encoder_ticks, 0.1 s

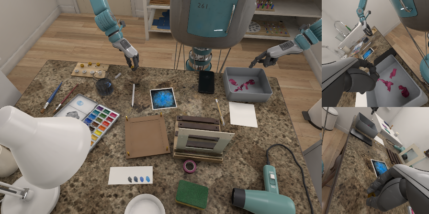R joints 62 90 -81 120 104 -35 -47, 367 -329 65, 0 0 -100, 49 87 1, 6, tips 14 35 125, 25 55 126, 6 58 127. L joints 8 80 -11 130 100 -55 -44, 346 258 122, 2 -5 -100, -24 97 -6, 0, tips 32 -78 94, 29 -109 121, 6 -40 64. Torso joints 257. Base. Camera 1035 -75 672, -59 -11 -80, -17 98 0
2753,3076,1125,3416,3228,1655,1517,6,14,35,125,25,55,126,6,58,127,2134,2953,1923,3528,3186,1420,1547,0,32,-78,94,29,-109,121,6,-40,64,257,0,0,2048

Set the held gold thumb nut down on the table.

2718,3048,1103,3361,3256,1684,1431,0,17,54,118,22,44,122,6,47,122,2136,2962,1933,3533,3200,1418,1552,0,32,-78,94,29,-109,121,6,-39,64,257,0,0,2048
